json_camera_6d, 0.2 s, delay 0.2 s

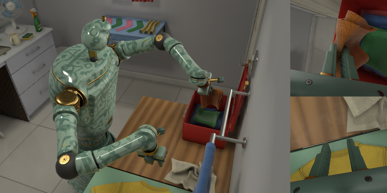R 48 282 1110, 22 64 74, 92 12 -38, 30. L 341 -37 1363, 48 26 84, -25 96 -15, 9. Base. Camera 1026, -4 -79 -61
{"right": {"position": [0.048, 0.282, 1.110], "rotation": [0.333, -0.760, 0.559, 0.917, 0.124, -0.378], "gripper": 0.030}, "left": {"position": [0.341, -0.037, 1.363], "rotation": [0.838, 0.138, -0.529, -0.252, 0.956, -0.148], "gripper": 0.009}, "base": [0.000, 0.000, 0.000]}

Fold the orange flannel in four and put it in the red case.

{"right": {"position": [0.048, 0.282, 1.110], "rotation": [0.333, -0.759, 0.559, 0.917, 0.124, -0.378], "gripper": 0.030}, "left": {"position": [0.350, -0.078, 1.367], "rotation": [0.847, 0.121, -0.518, -0.273, 0.935, -0.228], "gripper": 0.004}, "base": [0.000, 0.000, 0.000]}
